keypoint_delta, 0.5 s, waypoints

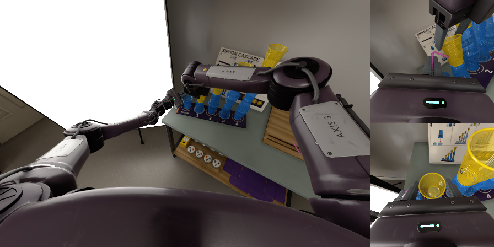R 97 478 559, 30 65 70, 92 0 -39, 69. L 16 502 577, 80 -9 60, 56 49 -67, 3. Base. Camera 1418, 0 83 56, 100 0 0

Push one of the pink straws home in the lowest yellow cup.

R500500500504500498496500502 L515515497497497503502501497 B500500500
